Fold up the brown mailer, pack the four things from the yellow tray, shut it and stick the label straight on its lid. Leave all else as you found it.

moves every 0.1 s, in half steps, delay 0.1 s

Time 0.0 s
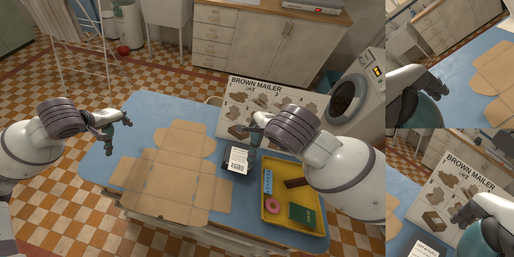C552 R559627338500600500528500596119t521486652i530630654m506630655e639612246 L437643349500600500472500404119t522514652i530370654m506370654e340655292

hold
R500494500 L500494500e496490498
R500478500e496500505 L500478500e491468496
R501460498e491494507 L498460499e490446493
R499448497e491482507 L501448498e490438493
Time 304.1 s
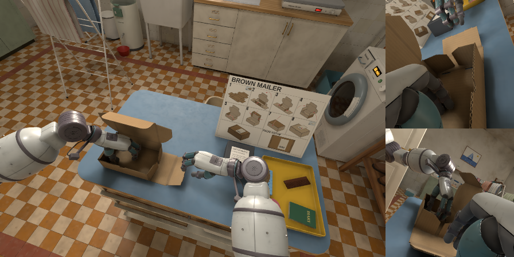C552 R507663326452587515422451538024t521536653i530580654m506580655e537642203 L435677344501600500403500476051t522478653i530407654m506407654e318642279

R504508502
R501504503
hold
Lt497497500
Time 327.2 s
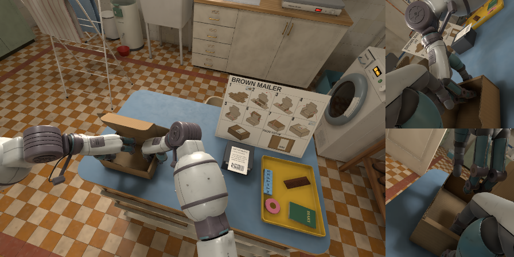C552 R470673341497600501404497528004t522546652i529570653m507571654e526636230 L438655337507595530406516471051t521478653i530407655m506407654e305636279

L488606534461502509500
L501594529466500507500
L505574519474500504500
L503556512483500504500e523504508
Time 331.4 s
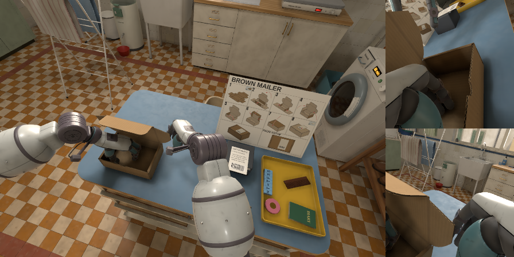C552 R487648347462592511489483598037t521530654i530587655m506587654e534641212 L436677344500600499404500472051t522479653i530408654m506408654e312634284

R465506465i500498499
R458506475
R453504484
R454504495
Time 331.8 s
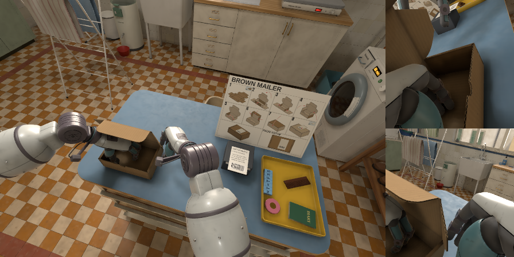C552 R481649341461591511489483598037t521530654i529588655m506587654e534644206 L436677344500600499404500472051t522479653i530408654m506408654e312634284

R453504503i501497500
R463504510i501497500
R471502511
R483502510
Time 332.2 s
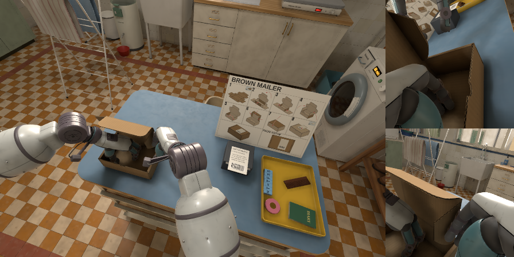C552 R472649340461591511490484598035t521530654i529583654m506587654e531646208 L436677344500600499404500472051t522479653i530408654m506408654e312634284

R492504509i501502500
R495504507i501503500
hold
Ri501503501
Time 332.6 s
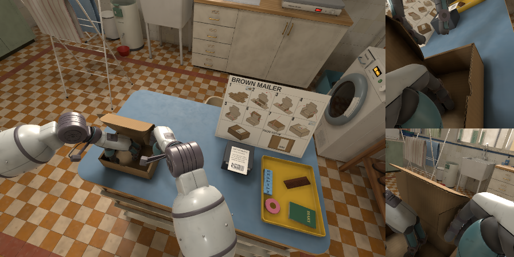C552 R471649341461591511489483598036t521529654i530584654m506587654e530647209 L436677344500600499404500472051t522479653i530408654m506408654e312634284

Ri501503501
Ri501503501
R502502505
R518502499
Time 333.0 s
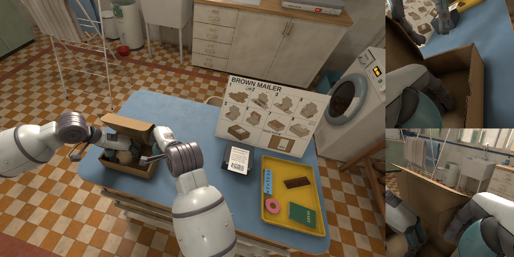C552 R471649341461591511489484598036t521529654i530586655m506587654e530647209 L436677344500600499404500472051t522479653i530408654m506408654e312634284

R535502495
R548504499
R551504507
R555502513i499501500
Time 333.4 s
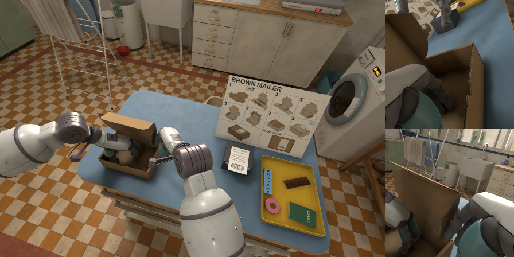C552 R478649340461591511489483598037t521529654i531587655m506587654e533645206 L436677344500600499404500472051t522479653i530408654m506408654e312634284

R556502516i499499500
R541502511
hold
hold
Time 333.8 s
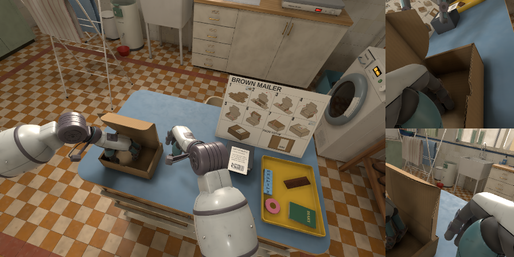C552 R487648341461591511489484598037t521530654i530587655m506587654e536643206 L436677344500600499404500472051t522479653i530408654m506408654e312634284

hold
hold
R495504481t501499500i500501500m500501501 L498518506502504501500t500494499i500504500m500502500
R491504455t501496500i500504500m500504501 L497506512503506499500t500486498i500509499m500505499
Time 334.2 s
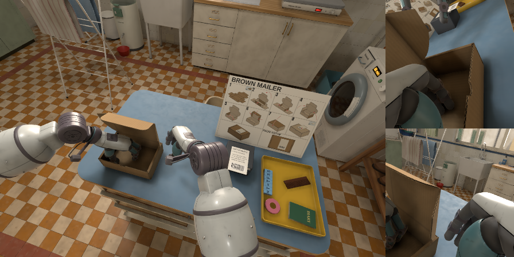C552 R487648341461591511489484598037t521530654i530586655m506587654e536643206 L436677344500600499404500472051t522479653i530408654m506408654e312634284

R487502434t500493500i500507500m500507500 L494482508510506498500t501477496i499514498m500508499
R482498427502498496500 L494452498517502496500t501476495i499516497m500508498
R462498438505486485500 L495424482527500494500t501482495i499512497m500508498
R442502457509476474500 L491414470532500492500t499513504i500492503m500498502
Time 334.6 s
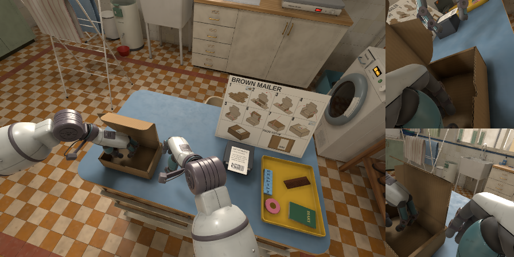C552 R484649328463592512487483598050t521523654i530593655m506593655e539644195 L435670345502600507403504475014t523454649i530424652m506417652e310633284

R443504480507474473500 L490428474529500493500t498519505
R467504495503484484500 L495464487m500496502
Li500497500
R504504502500500500500 L504506502
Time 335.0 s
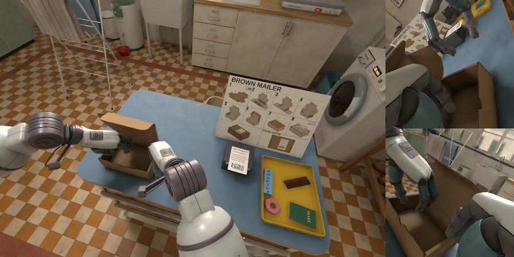C552 R475649324476596512471482594051t521523654i530594655m506594655e540643196 L433658341506597523404512476035t521469653i530414655m506414655e303631282

hold
hold
hold
hold
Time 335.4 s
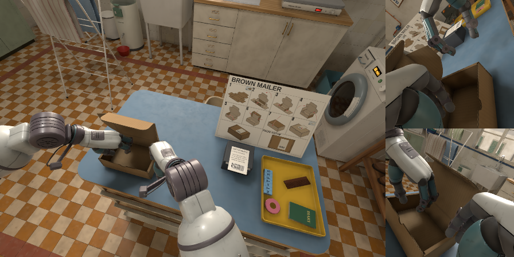C552 R475649324476596512472481594051t521523654i530594655m506594655e540643196 L434658341506597523404512476036t521470653i529414655m506414655e303631282

hold
R509500500498504506500 L501510503497500501500
R510498498 L501512503496500500500
R483498495504492491500 L499482493508500497500
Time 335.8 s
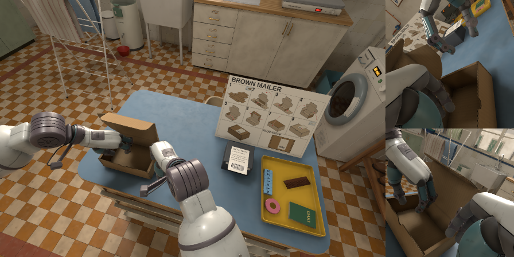C552 R476649324474596511474482595051t521523654i530594655m506594655e540643195 L434660342506597521404511476036t521470653i529414655m506414655e303631282

R449502497509476474500 L487446484522500494500
R427502503514468463500 L448448495519500495500
R421506512515466461500 L405472518509500495500
R421508531517466466500 L379490539496492494500
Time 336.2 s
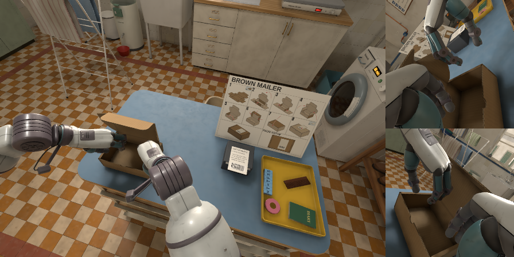C552 R467649324491598516455482587051t521523654i530594655m506594655e539642201 L428651341508595532404516477036t521470653i529413655m506414655e297629280

R427514549517466470500 L375492546483484488500
R435526555515470476500 L393492550468472479500
R445540552507474483500 L414492552455462474500
R469560541493484495500 L431496549451458472500e472486484
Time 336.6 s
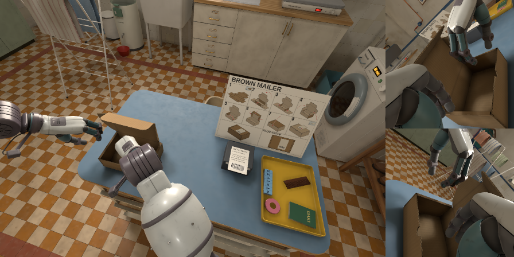C552 R453653334506596526433485573051t521523654i530594655m506594655e532641214 L405650350515597518411521461036t521470653i529413655m506414655e280622272

R493576532481494503500 L442496544455460474500
R506578522475498507500 L453498534463466480500
R505570518477500508500 L463496525470474483500
R506558516480500506500 L478498515482486490500
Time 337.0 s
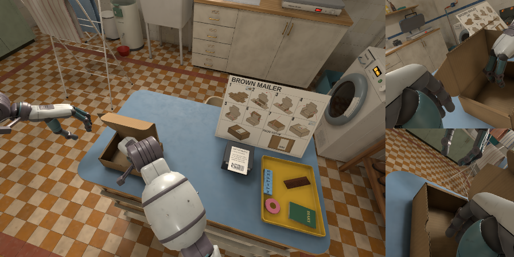C552 R451666340504599515429492570051t521523654i530594655m506594655e526642222 L395649357529596496426519435036t521470653i529413655m506414655e275620269

R503552512482500505500
R502538512488500503500 L500502500
R503530508490502502500
R503526503
